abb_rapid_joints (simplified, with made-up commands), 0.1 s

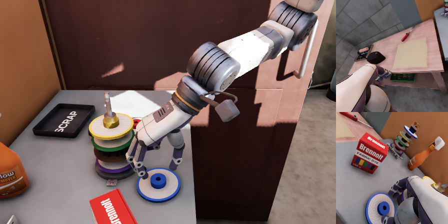R joints -4 19 -13 99 -6 -58 38, 485 -269 52, 3 0 -100, 96 -29 3, 45, tips 15 17 124, 23 76 125, 6 77 125, -10 40 66, -21 39 59. L joints 3 24 -16 125 10 -85 26, 466 208 216, 0 0 -100, -100 0 0, 96, tips 15 12 123, 21 -106 124, 4 -106 125, -13 -107 122, -28 -104 102. Torso joints 894. Base. Camera 663 61 410, -45 -73 -52, -85 53 -1
T_ROB_R: MoveAbsJ [-4.4,18.6,-12.8,99.0,-5.6,-58.2,38.4], v10, fine, tool0;
T_ROB_R: g_MoveTo 44.6;
T_ROB_R: Set_thumb [15.1,16.8,124.0];
T_ROB_R: Set_index [23.4,76.0,125.3];
T_ROB_R: Set_middle [6.4,76.8,125.2];
T_ROB_R: Set_ring [-9.8,40.1,65.8];
T_ROB_R: Set_little [-21.3,39.1,59.1];
T_ROB_L: MoveAbsJ [3.0,24.5,-15.9,125.3,10.2,-85.4,26.4], v10, fine, tool0;
T_ROB_L: g_MoveTo 96.0;
T_ROB_L: Set_thumb [15.0,12.0,123.1];
T_ROB_L: Set_index [21.1,-105.6,124.2];
T_ROB_L: Set_middle [4.0,-106.2,125.3];
T_ROB_L: Set_ring [-12.6,-106.9,121.5];
T_ROB_L: Set_little [-28.2,-104.4,102.2];
Set_torso [893.9];
Set_base [0.0,0.0,0.0];

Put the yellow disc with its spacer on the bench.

T_ROB_R: MoveAbsJ [-4.2,19.2,-12.3,102.8,-4.3,-62.0,37.5], v200, fine, tool0;
T_ROB_R: g_MoveTo 44.4;
T_ROB_R: Set_thumb [15.1,16.2,124.1];
T_ROB_R: Set_index [23.3,75.9,125.3];
T_ROB_R: Set_middle [6.5,76.6,125.2];
T_ROB_R: Set_ring [-9.9,40.4,65.2];
T_ROB_R: Set_little [-21.0,39.2,58.9];
T_ROB_L: MoveAbsJ [3.1,24.4,-15.9,125.2,10.2,-85.4,26.4], v10, fine, tool0;
